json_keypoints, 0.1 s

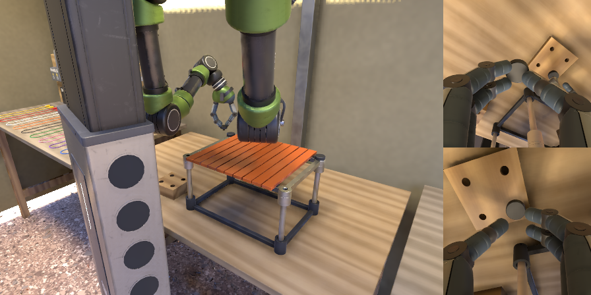R 451 211 70, 0 0 -100, 11 -99 0, 19, tips 0 -19 145, 12 17 147, -12 17 147. L 428 350 188, 0 0 -100, 70 -71 0, 12, tips 0 14 144, 12 -15 146, -12 -14 146. Base. Camera -251 -594 557, 53 76 -38, 81 -58 -1
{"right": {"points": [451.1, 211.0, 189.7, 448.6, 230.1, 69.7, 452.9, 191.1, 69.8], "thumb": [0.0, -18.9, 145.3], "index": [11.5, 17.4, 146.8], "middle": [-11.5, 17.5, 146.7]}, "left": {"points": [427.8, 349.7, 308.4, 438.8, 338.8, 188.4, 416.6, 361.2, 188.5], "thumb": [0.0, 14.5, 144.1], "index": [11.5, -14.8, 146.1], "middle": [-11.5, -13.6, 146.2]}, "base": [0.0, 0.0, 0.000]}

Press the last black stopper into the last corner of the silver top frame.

{"right": {"points": [451.3, 210.9, 184.3, 448.9, 230.7, 64.3, 453.2, 191.5, 64.3], "thumb": [0.0, -18.8, 145.4], "index": [11.5, 17.5, 146.0], "middle": [-11.5, 17.0, 146.0]}, "left": {"points": [428.0, 349.8, 308.5, 434.8, 342.9, 188.4, 420.7, 357.1, 188.5], "thumb": [0.0, 2.5, 139.1], "index": [11.5, -4.8, 142.2], "middle": [-11.5, -3.6, 142.2]}, "base": [-0.1, -0.2, 0.000]}
